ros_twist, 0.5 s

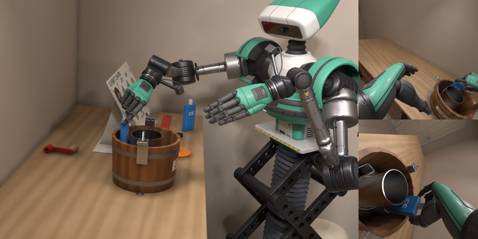R 645 -40 191, 52 -11 -85, 44 89 15, 36, tips 16 12 125, 15 81 125, 6 45 62, -10 43 56, -22 42 51. L 489 251 303, 36 -68 -63, -90 -42 -7, 96, tips 15 12 123, 21 -106 124, 4 -106 125, -13 -107 122, -28 -104 102. Base. Camera 1179 1309 645, -45 -84 -29, -89 45 8

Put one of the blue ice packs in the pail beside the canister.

right_twist: {linear: {x: 0.008, y: 0.015, z: -0.017}, angular: {x: -0.12, y: 0.06, z: 0.00}}
right_gripper: {position: 0.021}
right_thumb: {thumb_x: -0.004, thumb_y: 0.000, thumb_z: -0.001}
right_index: {index_x: 0.000, index_y: 0.000, index_z: 0.000}
right_middle: {middle_x: 0.000, middle_y: 0.000, middle_z: 0.000}
right_ring: {ring_x: 0.000, ring_y: 0.000, ring_z: 0.000}
right_little: {little_x: 0.000, little_y: 0.000, little_z: 0.000}
left_twist: {linear: {x: 0.000, y: 0.000, z: 0.000}, angular: {x: 0.00, y: 0.00, z: 0.00}}
left_gripper: {position: 0.096}
left_thumb: {thumb_x: 0.000, thumb_y: 0.000, thumb_z: 0.000}
left_index: {index_x: 0.000, index_y: 0.000, index_z: 0.000}
left_middle: {middle_x: 0.000, middle_y: 0.000, middle_z: 0.000}
left_ring: {ring_x: 0.000, ring_y: 0.000, ring_z: 0.000}
left_little: {little_x: 0.000, little_y: 0.000, little_z: 0.000}
cmd_vel: {linear: {x: 0.000, y: 0.000}, angular: {z: 0.000}}
